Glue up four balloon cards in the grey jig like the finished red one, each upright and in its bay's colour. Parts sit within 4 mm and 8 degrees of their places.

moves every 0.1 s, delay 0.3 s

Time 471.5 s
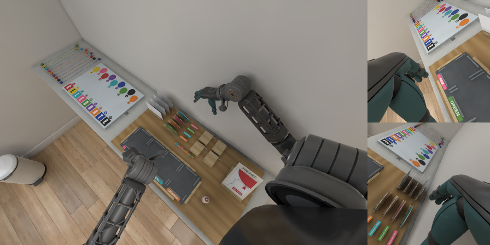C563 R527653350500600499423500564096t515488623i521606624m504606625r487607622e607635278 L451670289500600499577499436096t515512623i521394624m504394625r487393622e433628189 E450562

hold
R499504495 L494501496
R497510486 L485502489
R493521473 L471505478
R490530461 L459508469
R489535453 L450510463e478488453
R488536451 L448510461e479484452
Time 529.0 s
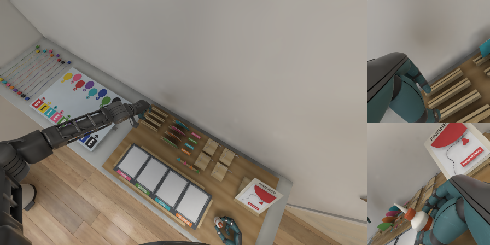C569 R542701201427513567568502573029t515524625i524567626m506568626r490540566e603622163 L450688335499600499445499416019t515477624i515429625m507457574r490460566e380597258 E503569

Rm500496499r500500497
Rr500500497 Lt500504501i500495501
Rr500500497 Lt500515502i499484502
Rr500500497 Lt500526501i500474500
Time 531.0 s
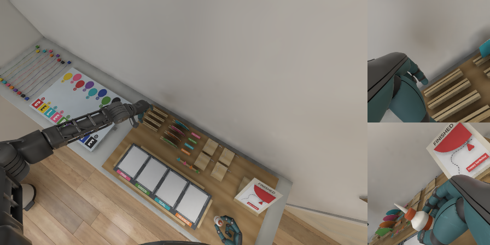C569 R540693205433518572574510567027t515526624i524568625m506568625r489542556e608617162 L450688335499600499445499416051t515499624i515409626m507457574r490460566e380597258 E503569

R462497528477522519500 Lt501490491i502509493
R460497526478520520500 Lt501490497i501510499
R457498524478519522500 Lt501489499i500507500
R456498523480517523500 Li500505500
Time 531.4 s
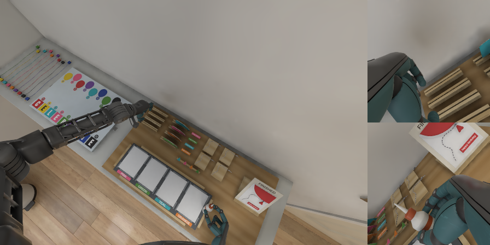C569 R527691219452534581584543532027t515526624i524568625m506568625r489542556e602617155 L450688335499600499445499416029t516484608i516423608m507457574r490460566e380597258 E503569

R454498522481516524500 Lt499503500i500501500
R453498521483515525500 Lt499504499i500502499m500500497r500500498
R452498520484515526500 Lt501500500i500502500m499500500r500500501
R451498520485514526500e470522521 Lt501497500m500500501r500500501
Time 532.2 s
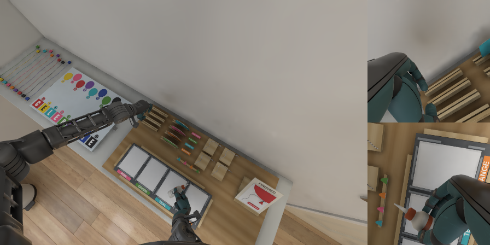C569 R491689237462548579536587465027t515526624i524568625m506568625r489542556e569629154 L449688335499600499445499416014t517474606i517434608m506457574r490460566e380597258 E503569

R451499522488511526500e492519548 Lt500498500i500502500m500500499r500500499
R452499522488510527500e486513536 Lt500500501i499498501m500500502r500500502
R452500522488510527500e479507523
R452500523488511528500e475504517
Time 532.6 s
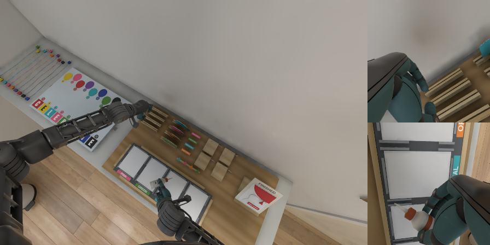C569 R470688246457546578496585447027t515526624i524568625m506568625r489543556e564640172 L450688335499600499445499416011t517472606i518436607m506457573r490460564e380597258 E503569

R452499524488511528500
R454499526488510528500e484505533
R455500525488510528500e493506547
R459504525488509527500e497504555
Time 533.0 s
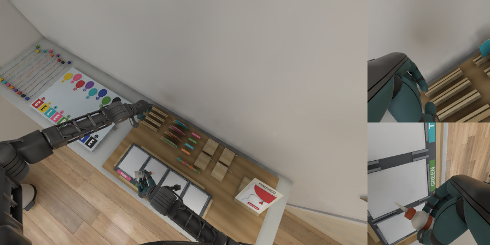C569 R450687256452541577457566438027t516526624i524568626m506568625r489543555e556644183 L450688335499600499445499416012t517472607i517435608m506457574r490460566e380597258 E503569

R463508522489508524500e496500554
R476516516492506517500t500507499i500495499e497498546
R489520508496503509500e500497534
R499516502e503498520
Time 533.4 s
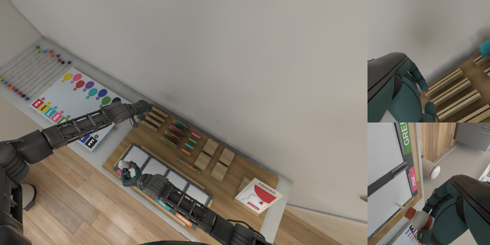C569 R429686267448534578427529438027t516526624i524568626m506568625r489543555e549645205 L450688335499600499445499416012t517472607i517434608m506457574r490460566e380597258 E503569

hold
R501502500500500500500
hold
hold
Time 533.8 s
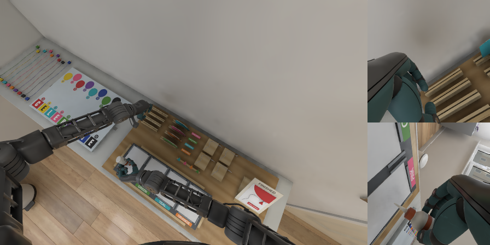C569 R426692269447532579423521440027t516525625i524567625m506568625r489543555e549645213 L450688335499600499445499416012t517472607i517434608m506457574r490460566e380597258 E503569

Re503499508
Re505498515
Re506498518
Re505498516
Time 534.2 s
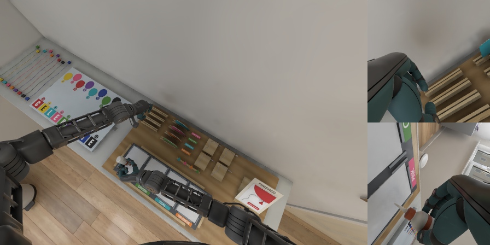C569 R426692269447533579423521440027t516525625i524567625m506568625r489543555e549645214 L450688335499600499445499416012t517472607i517434608m506457574r490460566e380597258 E503569

Re504497515
Re503497515
Re503497515
R500500500e503497515 L500500500
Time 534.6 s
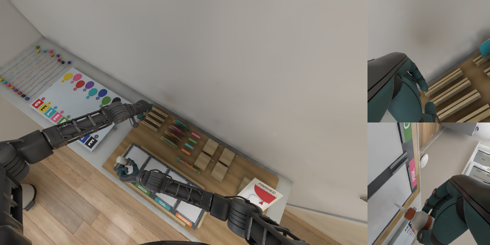C569 R427692269447533579423521440027t516525625i524567625m506568625r489543555e552644220 L450688335499600499445499416012t517472607i517434608m506457574r490460566e380597258 E503569

Re502496514
R502503500498500499500
R505506499496501498500
R507509498
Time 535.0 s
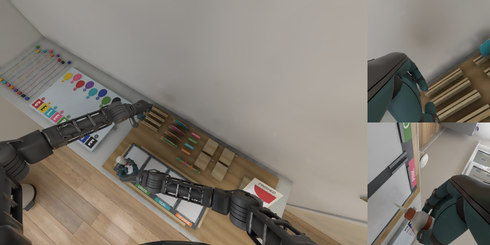C569 R426692269447532579423521440027t516525625i524567625m506568625r489543555e553642225 L450688335499600499445499416012t517472607i517434608m506457574r490460566e380597258 E503569

R506509497
R503507498
hold
R498496501
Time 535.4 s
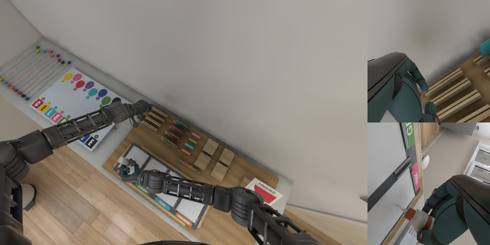C569 R428695269449536578423521440027t516525625i524567625m506568625r489543555e554642228 L450688335499600499445499416012t517472607i517434608m506457574r490460566e380597258 E503569

R495492501
R488493496
R481497490t500508498m499497500
R477500485
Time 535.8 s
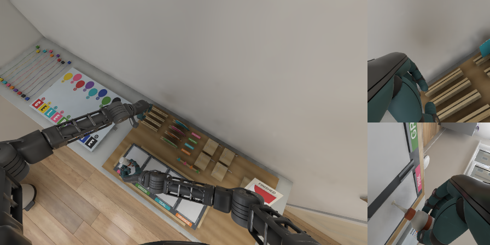C569 R429695269449536578423521440027t515525625i524567625m506568625r489543555e554642227 L450688335499600499445499416012t517472607i517434608m506457574r490460566e380597258 E503569

R478500485
R487503489
R498507494
R503507498
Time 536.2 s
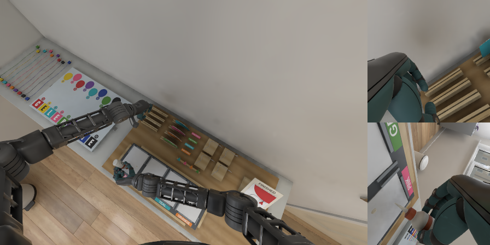C569 R421694265449536578423521440027t515525624i524567625m506568626r489543555e548642225 L450688335499600499445499416012t517472607i517434608m506457574r490460566e380597258 E503569

hold
R498496500
R498492502
R506493500
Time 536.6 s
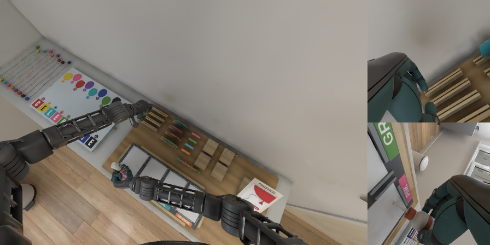C569 R419696262449536578423521440027t515525624i524567625m506568626r489543555e545642222 L450688335499600499445499416012t517472607i517434608m506457574r490460566e380597258 E503569

R518497495
R531500491
R538500489
R542500488
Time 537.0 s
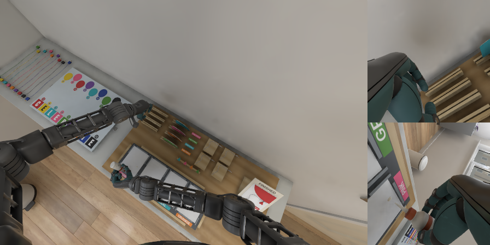C569 R421694262449536578423521440027t515525624i524567625m506568626r489543555e546642222 L449688335499600499445499416012t517472607i517434608m506457574r490460566e380597258 E503569

R544500487
R543500487
R541500488500500500500
R535499490
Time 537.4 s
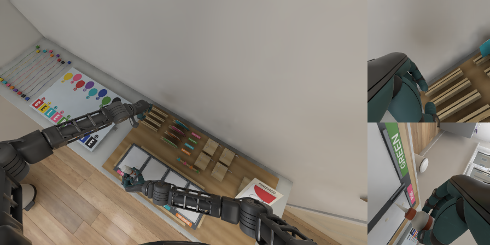C569 R436694257449536578423521440027t515525624i524567625m506568626r489543555e561644219 L450688335499600499445499416012t517472607i517434608m506457574r490460566e380597258 E503569

R528500492
R516500495
R506500498
hold
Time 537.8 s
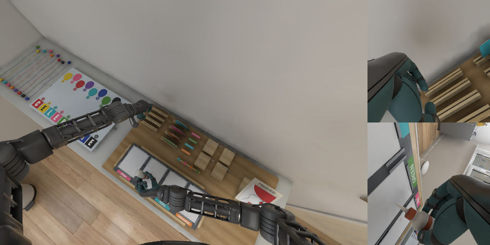C569 R452693252449537578423520439027t515525624i524567625m506568626r489543555e578643214 L450688335499600499445499416012t517472607i517434608m506457574r490460566e380597258 E503569

hold
R491500506
R481500514
R467499525501500501500
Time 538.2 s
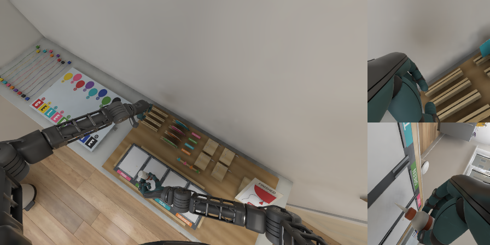C569 R455693252449536578423520439027t515525624i524567625m506568626r489543555e582643213 L449688335499600499445499416012t517472607i517434608m506457574r490460566e380597258 E503569

R459499532501499502500
R456499534501499502500
R460499532501500501500
R469500523
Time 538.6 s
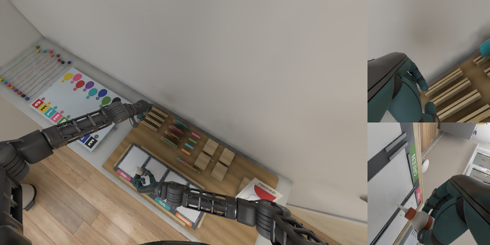C569 R445694258448535578423520440027t515525624i524567625m506568626r489543555e575643217 L450688335499600499445499416012t517472607i517434608m506457574r490460566e380597258 E503569

R479500516501500500500
R489500508
hold
hold
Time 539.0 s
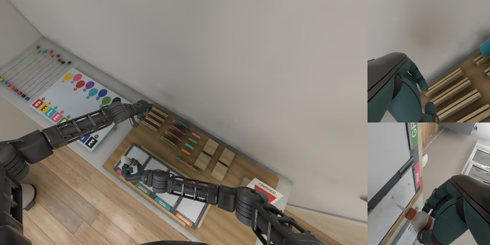C569 R430693271447533578423520440027t515525624i524567625m506568626r489543555e556641229 L449688335499600499445499416012t517472607i517434608m506457574r490460566e380597258 E503569

hold
R502502500
R504504500500499501500
R505507499m500496498
R504507499
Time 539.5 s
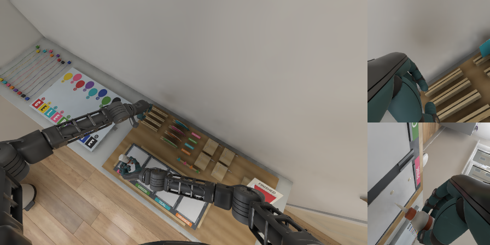C569 R429693271447533578423520440027t515525624i524567625m506568626r489543555e555641230 L450688335499600499445499416012t517472607i517434608m506457574r490460566e380597258 E503569

R502504498
hold
R498496501
R495493500
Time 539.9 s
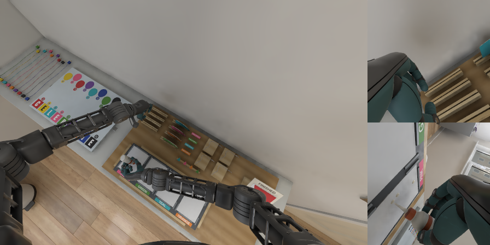C569 R430695271446532578423520439027t515525624i524567625m506568625r489543555e556641229 L450688335499600499445499416012t517472607i517434608m506457574r490460566e380597258 E503569

R490493493
R487497483
R485499476
R486500477
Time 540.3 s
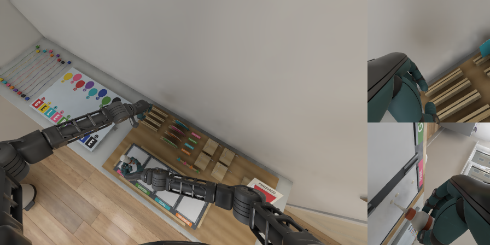C569 R430694271446532578423520439027t515525624i524567625m506568625r489543555e556641230 L450688335499600499445499416012t517472607i517434608m506457574r490460566e380597258 E503569

R493504485
R500507492
R503507498
hold
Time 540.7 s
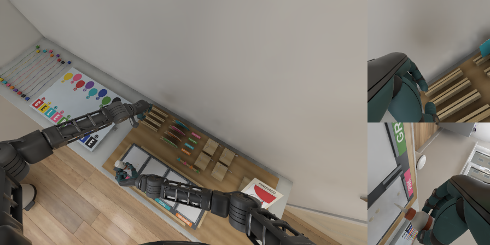C569 R424694263446532578423520439027t515525624i524567625m506568625r489543555e551643223 L449688335499600499445499416012t517472607i517434608m506457574r490460566e380597258 E503569

R498496502
R498492502
R509493499
R524498494
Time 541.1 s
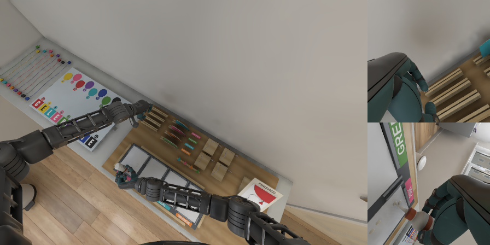C569 R424696261446532578423520439027t515525624i524567625m506568625r489543555e551643221 L450688335499600499445499416012t517472607i517434608m506457574r490460566e380597258 E503569

R539500489
R545499488
R548499488
R547500488
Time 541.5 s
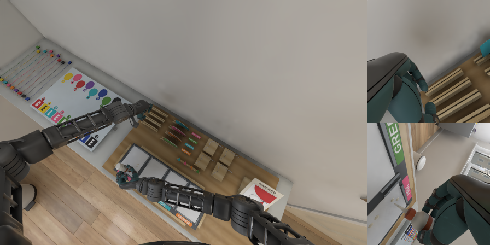C569 R428694261446533578423520439027t515525624i524567625m506568625r489543555e556644221 L449688335499600499445499416012t517472607i517434608m506457574r490460566e380597258 E503569

R541500489
R533499492
R519499496
hold
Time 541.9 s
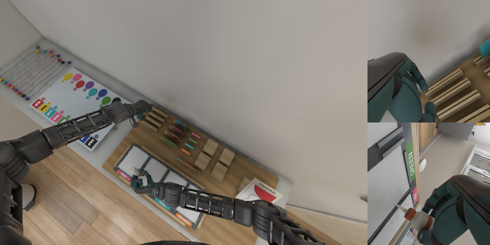C569 R447693255446533578423520439027t515525624i524567625m506568625r489543555e574644216 L450688335499600499445499416012t517472607i517434608m506457574r490460566e380597258 E503569

hold
hold
R502505498498501499500
R503509497497502498500
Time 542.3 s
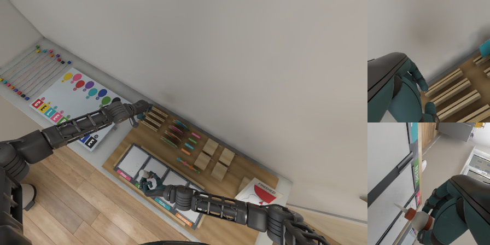C569 R456693253446533578423519439027t515525624i524567625m506568625r489543555e583642214 L450688335499600499445499416012t517472607i517434608m506457574r490460566e380597258 E503569

hold
hold
R498496501
R495493501
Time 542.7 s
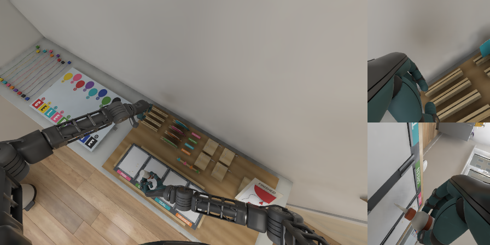C569 R456695253448535578423519440027t515525624i524567625m506568625r489543555e583642213 L450688335499600499445499416012t517472607i517434608m506457574r490460566e380597258 E503569

R488494495
R481498489
R476500484
R478500486
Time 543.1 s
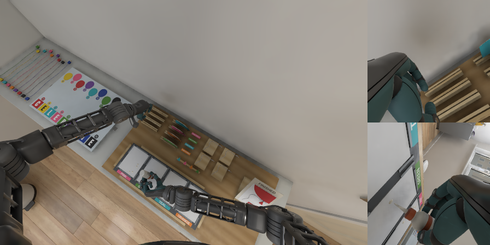C569 R456694253448535578422519440027t515525624i524567625m506568625r489543555e582643213 L450688335499600499445499416012t517472607i517434608m506457574r490460566e380597258 E503569

R489504490
R499507494
hold
hold
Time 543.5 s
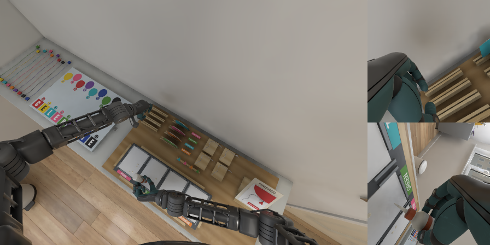C569 R447694248448535578422519440027t515525624i524567625m506568625r489543555e575645209 L450688335499600499445499416012t517472607i517434608m506457574r490460566e380597258 E503569

R498496502
R498493502
R507493499
R520497494
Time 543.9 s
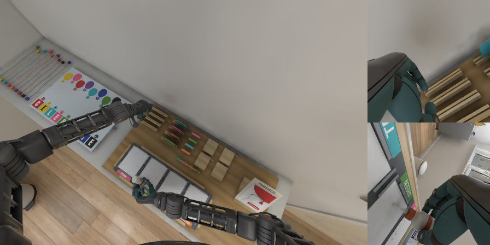C569 R447696246448535578422519440027t515525624i524567625m506568625r489543555e574645207 L450688335499600499445499416012t517472607i517434608m506457574r490460566e380597258 E503569

R532500490
R538500488
R542500488
R544500487
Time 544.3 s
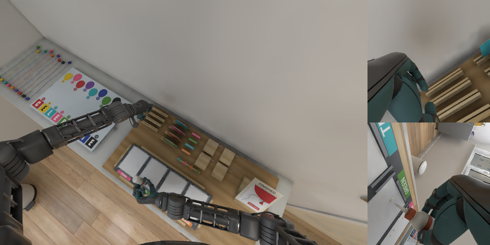C569 R450694246448536578423519440027t515525624i524567625m506568625r489543555e578644207 L449688335499600499445499416012t517472607i517434608m506457574r490460566e380597258 E503569

R543499487
R540499487t502508498i499495498m500497499
R534500489
R528500492
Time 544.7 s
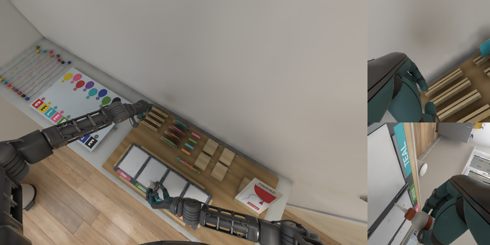C569 R466694241448536578423519440027t515525624i524567625m506568625r489543555e592640201 L450688335499600499445499416012t517472607i517434608m506457574r490460566e380597258 E503569

R516499496
hold
hold
Rt500508499i499495499
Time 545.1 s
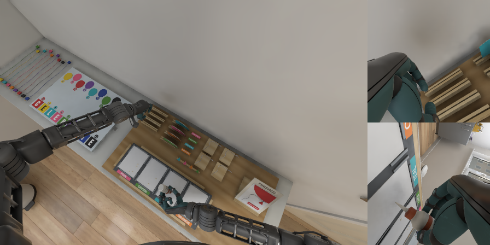C569 R481693236448536578423519440027t516525624i524567625m506567625r489543555e604633195 L450688335499600499445499416012t517472607i517434608m506457574r490460566e380597258 E503569

R501501499501499500500
R502505499503498500500
R504509498504498501500
R503508499503499501500
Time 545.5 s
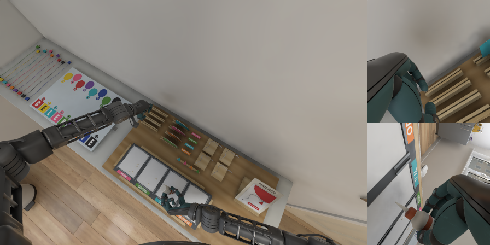C569 R482693236448535578422519440027t516525624i524567625m506567625r489543555e605632194 L450688335499600499445499416012t517472607i517434608m506457574r490460566e380597258 E503569

R501503499
R498496502
R494493501
R487494495
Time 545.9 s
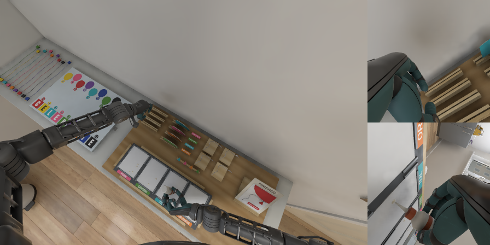C569 R483696235446532578424521439027t515525625i524567625m506567625r489543555e605632192 L450688335499600499445499416012t517472607i517434608m506457574r490460566e380597258 E503569

R481497489
R477499484
R479500485
R488504490
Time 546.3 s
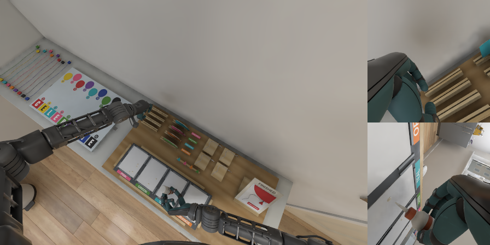C569 R481694235446532578424521439027t515525625i524567625m506567625r489543555e604633193 L450688335499600499445499416012t517472607i517434608m506457574r490460566e380597258 E503569

R498508494
R503506498
Rt499508498
R498496501
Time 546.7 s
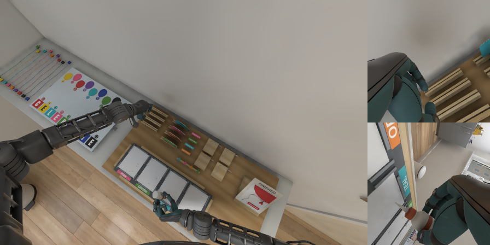C569 R473694229446532578423521439027t515525625i524567625m506567625r489543555e597636188 L449688335499600499445499416012t517472607i517434608m506457574r490460566e380597258 E503569

R498493501
R507494499
R520497495
R532499491
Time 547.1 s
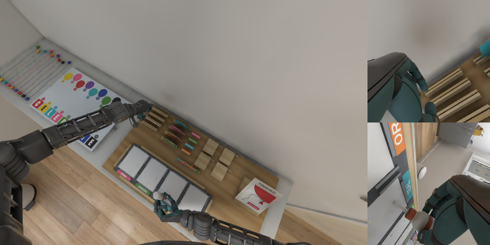C569 R473695229446532578424521439027t514525624i524567625m506568625r489543555e597636188 L450688335499600499445499416012t517472607i517434608m506457574r490460566e380597258 E503569

R538500488
R542500487
R544499487501499500500
R543499487
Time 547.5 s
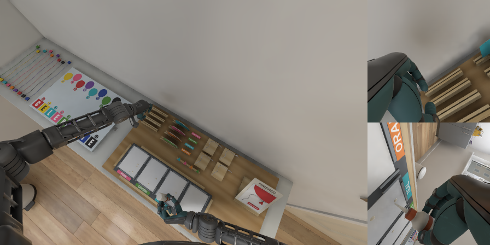C569 R480693227446532578424521439027t514525624i524567625m506568625r489543555e603632185 L450688335499600499445499416012t517472607i517434608m506457574r490460566e380597258 E503569

R540499489
R534500489
R528500492
R516500495
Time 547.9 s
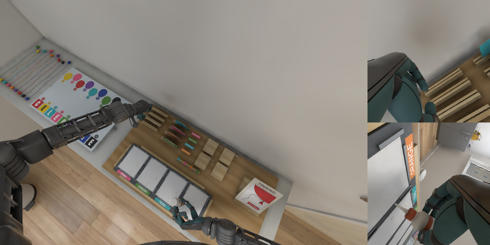C569 R497693222446531578424521438027t514525624i524567625m506568625r489543555e614622178 L450688335499600499445499416012t517472607i517434608m506457574r490460566e380597258 E503569

Rt502508498i500496499
hold
hold
R502502500498502501500
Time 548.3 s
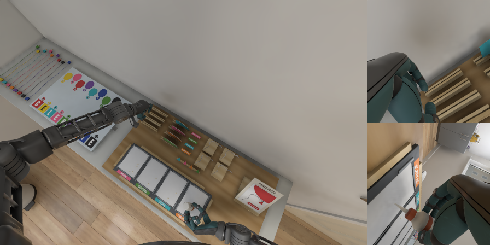C569 R509693218446531578424521438027t514525624i524567625m506568625r489543555e619614174 L450688335499600499445499416012t517472607i517434608m506457574r490460566e380597258 E503569

R503504500497503502500
R503506499
R503507499
hold
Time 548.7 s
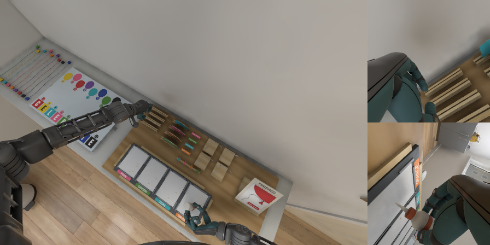C569 R509693218446532578423520439027t515525624i524567625m506568625r489543555e619614173 L450688335499600499445499416012t517472607i517434608m506457574r490460566e380597258 E503569

R500501500499500500500
R498496501
R495493501t500507499
R488494496
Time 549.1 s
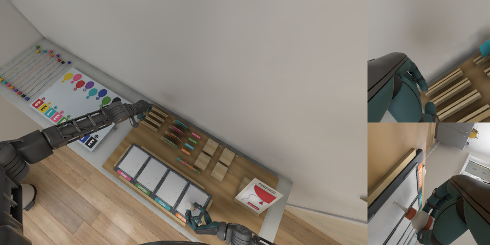C569 R510696218447532579422518440027t515525624i524567625m506568625r489543555e618614172 L450688335499600499445499416012t517472607i517434608m506457574r490460566e380597258 E503569

R481497490
R476499485
R478501484
R488504489
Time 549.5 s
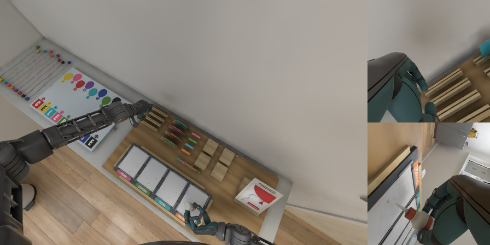C569 R508694217447533578422518440027t515525624i524567625m506568625r489543555e618614172 L450688335499600499445499416012t517472607i517434608m506457574r490460566e380597258 E503569

R499507495
R504506499
R501502500
R498496501
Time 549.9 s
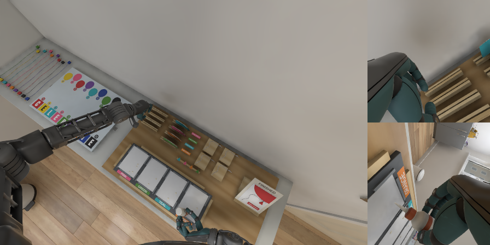C569 R500694212447533578422518440027t515525624i524567625m506568625r489543555e612618168 L449688335499600499445499416012t517472607i517434608m506457574r490460566e380597258 E503569

R496493502
R497494502
hold
hold
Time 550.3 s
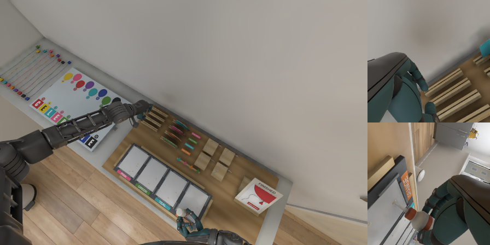C569 R500695212447533578422518440027t515525624i524567625m506568625r489543555e612618168 L450688335499600499445499416012t517472607i517434608m506457574r490460566e380597258 E503569

hold
R509494494 L507499491
R519489488 L515499480
R538489476e520466485 L527504463
